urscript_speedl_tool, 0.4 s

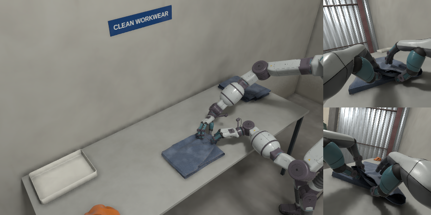R 260 1333 1468, -19 73 -66, -67 -58 -46, 61, tips 22 17 153, 30 99 155, 6 99 155. L 312 1317 1414, -67 73 8, 69 58 43, 2, tips 21 -41 154, 29 -64 155, 6 -64 154. Base. Camera 2176, -3 58 81, 100 4 0

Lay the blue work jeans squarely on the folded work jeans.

speedl(in_tool([-0.006, 0.019, 0.013, 0.00, 0.00, 0.00]), a=5) # right
rq_move(121) # right
set_thumb([-0.001, -0.003, 0.000]) # right
set_index([0.000, 0.000, 0.000]) # right
set_middle([0.000, 0.000, 0.000]) # right
speedl(in_tool([0.000, 0.000, 0.000, 0.00, 0.00, 0.00]), a=5) # left
rq_move(255) # left
set_thumb([0.000, 0.000, 0.000]) # left
set_index([0.000, 0.000, 0.000]) # left
set_middle([0.000, 0.000, 0.000]) # left
set_base([0.000, 0.000, 0.000])
